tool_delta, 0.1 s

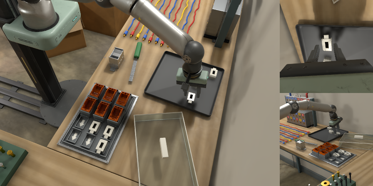R 226 772 542, 18 98 -6, -93 19 30, 40. Base. Camera 814, 1 82 57, 100 -2 0

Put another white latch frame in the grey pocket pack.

R500502512500500500500
